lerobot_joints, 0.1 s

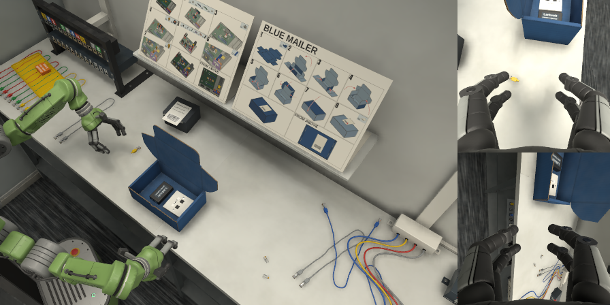R joints 54 -8 77 53 100 -144 -7, 469 -460 1020, 55 33 -77, 67 38 64, 48, tips 18 -32 147, 18 32 147, -18 32 146, -18 -32 147. L joints 0 -35 96 52 69 -117 75, 510 75 969, 26 -48 -84, -88 -47 0, 81, tips 18 49 147, 18 -49 146, -18 -48 146, -18 48 146. Torso joints 690. Base. Camera 383 -955 2168, 32 50 -81, 84 -54 0
{"right_j1.pos": 54.0, "right_j2.pos": -7.7, "right_j3.pos": 76.6, "right_j4.pos": 53.3, "right_j5.pos": 100.1, "right_j6.pos": -144.1, "right_j7.pos": -6.9, "right_grip.pos": 38, "right_thumb_x.pos": 18.5, "right_thumb_y.pos": -32.4, "right_thumb_z.pos": 146.7, "right_index_x.pos": 18.4, "right_index_y.pos": 31.6, "right_index_z.pos": 146.6, "right_middle_x.pos": -18.4, "right_middle_y.pos": 31.7, "right_middle_z.pos": 146.3, "right_ring_x.pos": -18.4, "right_ring_y.pos": -31.9, "right_ring_z.pos": 146.8, "left_j1.pos": -0.1, "left_j2.pos": -34.8, "left_j3.pos": 96.3, "left_j4.pos": 52.2, "left_j5.pos": 68.6, "left_j6.pos": -117.5, "left_j7.pos": 75.2, "left_grip.pos": 64, "left_thumb_x.pos": 18.3, "left_thumb_y.pos": 48.7, "left_thumb_z.pos": 146.7, "left_index_x.pos": 18.4, "left_index_y.pos": -48.6, "left_index_z.pos": 146.2, "left_middle_x.pos": -18.4, "left_middle_y.pos": -48.1, "left_middle_z.pos": 146.3, "left_ring_x.pos": -18.4, "left_ring_y.pos": 48.0, "left_ring_z.pos": 146.3, "t1.pos": 689.9, "forward.pos": 0.0, "left.pos": 0.0, "turn_left.pos": 0.0}

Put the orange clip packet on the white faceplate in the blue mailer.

{"right_j1.pos": 54.0, "right_j2.pos": -7.8, "right_j3.pos": 76.6, "right_j4.pos": 53.3, "right_j5.pos": 100.1, "right_j6.pos": -144.1, "right_j7.pos": -6.9, "right_grip.pos": 38, "right_thumb_x.pos": 18.5, "right_thumb_y.pos": -32.4, "right_thumb_z.pos": 146.7, "right_index_x.pos": 18.4, "right_index_y.pos": 31.2, "right_index_z.pos": 146.7, "right_middle_x.pos": -18.4, "right_middle_y.pos": 31.8, "right_middle_z.pos": 146.2, "right_ring_x.pos": -18.4, "right_ring_y.pos": -31.3, "right_ring_z.pos": 146.7, "left_j1.pos": 8.9, "left_j2.pos": -28.4, "left_j3.pos": 95.1, "left_j4.pos": 46.0, "left_j5.pos": 71.0, "left_j6.pos": -120.0, "left_j7.pos": 72.5, "left_grip.pos": 65, "left_thumb_x.pos": 18.3, "left_thumb_y.pos": 48.8, "left_thumb_z.pos": 146.7, "left_index_x.pos": 18.4, "left_index_y.pos": -48.9, "left_index_z.pos": 146.2, "left_middle_x.pos": -18.4, "left_middle_y.pos": -47.8, "left_middle_z.pos": 146.3, "left_ring_x.pos": -18.4, "left_ring_y.pos": 47.6, "left_ring_z.pos": 146.3, "t1.pos": 689.8, "forward.pos": 0.1, "left.pos": -0.1, "turn_left.pos": 0.0}
